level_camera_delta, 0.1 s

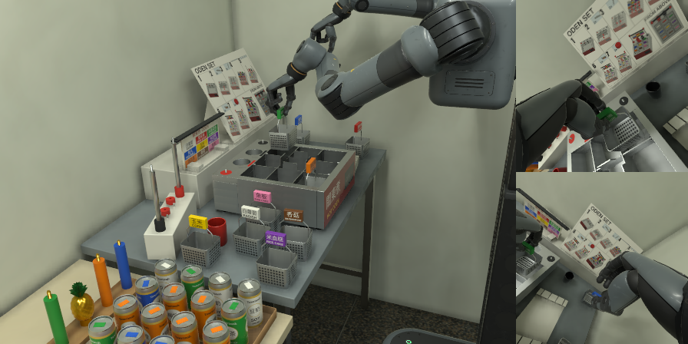R 208 327 1740, 1 100 1, -91 0 42, 27, tips 17 25 124, 25 68 124, 6 68 125, -13 40 66. L 53 475 1560, -1 100 0, 90 0 -44, 8, tips 17 -35 123, 25 -59 125, 6 -59 124, -13 -42 57. Base. Camera 741, -2 40 91, 100 5 0

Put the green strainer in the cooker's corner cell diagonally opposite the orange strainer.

R500500499500500500501t500500500i500500500m500501500r500500500 L499526500502502503492t502486495i499509497m500506498r500499500 B500500500
